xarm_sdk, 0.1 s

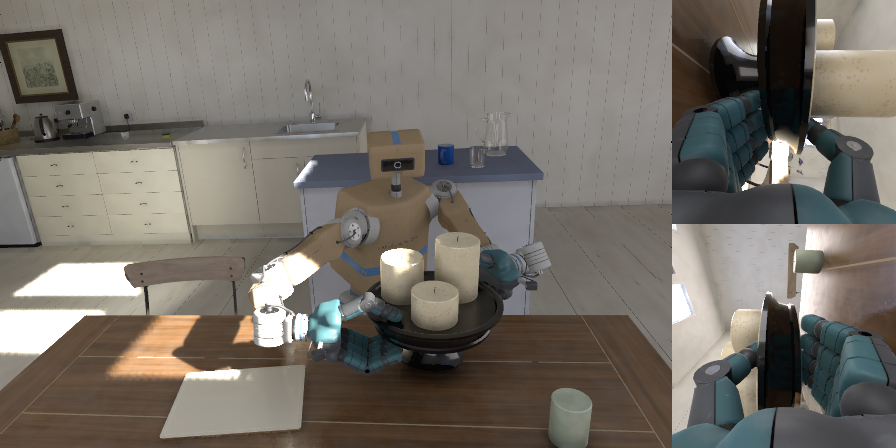R 672 -556 141, 68 73 -6, -3 -5 -100, 45, tips 0 -37 179, 43 34 184, 14 34 184, -14 34 184, -43 34 184. L 643 -308 141, -16 -99 -3, 2 -3 100, 46, tips 0 34 179, 43 -38 184, 14 -38 184, -14 -38 184, -43 -38 184. Camera 1375 -1186 736, -76 55 -34, 61 79 -7
right.set_servo_cartesian([672.3, -556.2, 141.1, -93.3, -0.6, -42.7])
right.set_gripper_position(247)
right.move_thumb(0.0, -37.3, 179.4)
right.move_index(42.7, 33.9, 183.6)
right.move_middle(14.2, 33.9, 183.6)
right.move_ring(-14.2, 33.9, 183.6)
right.move_little(-42.7, 33.9, 183.6)
left.set_servo_cartesian([642.8, -307.8, 141.2, 91.6, 1.1, -9.1])
left.set_gripper_position(250)
left.move_thumb(0.0, 34.1, 178.5)
left.move_index(42.7, -37.7, 183.8)
left.move_middle(14.2, -37.7, 183.8)
left.move_ring(-14.2, -37.7, 183.8)
left.move_little(-42.7, -37.6, 183.8)

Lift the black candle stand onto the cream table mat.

right.set_servo_cartesian([671.4, -554.3, 147.3, -92.1, -0.2, -42.8])
right.set_gripper_position(167)
right.move_thumb(0.0, -13.2, 171.4)
right.move_index(42.7, 19.8, 180.0)
right.move_middle(14.2, 18.0, 179.6)
right.move_ring(-14.2, 18.0, 179.6)
right.move_little(-42.7, 19.8, 180.0)
left.set_servo_cartesian([641.1, -305.4, 149.1, 90.1, -0.1, -9.2])
left.set_gripper_position(170)
left.move_thumb(0.0, 14.8, 172.7)
left.move_index(42.7, -22.9, 180.6)
left.move_middle(14.2, -23.0, 180.6)
left.move_ring(-14.2, -23.0, 180.6)
left.move_little(-42.7, -22.6, 180.5)
